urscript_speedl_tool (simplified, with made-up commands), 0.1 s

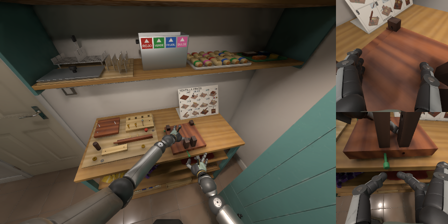R 174 766 373, -10 55 83, 97 -12 20, 22, tips 0 -21 145, 23 98 134, 0 19 147, -23 97 133. L 109 735 575, 47 56 68, 77 11 -63, 126, tips 0 76 145, 23 -74 146, 0 -74 147, -23 -74 147. Base. Head 0 41. Camera 798, 0 66 76, 100 0 0

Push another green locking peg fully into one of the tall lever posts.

right: speedl(in_tool([0.000, 0.019, -0.001, 0.00, 0.00, 0.00]), a=5)
right: rq_move(212)
right: set_thumb([0.000, 0.000, 0.000])
right: set_index([0.000, 0.000, 0.000])
right: set_middle([0.000, 0.000, 0.000])
right: set_ring([0.000, 0.000, 0.000])
left: speedl(in_tool([0.000, 0.000, 0.000, 0.00, 0.00, 0.00]), a=5)
left: rq_move(18)
left: set_thumb([0.000, 0.000, 0.000])
left: set_index([0.000, 0.000, 0.000])
left: set_middle([0.000, 0.000, 0.000])
left: set_ring([0.000, 0.000, 0.000])
set_base([0.000, 0.000, 0.00])
set_head([0.00, 0.00])
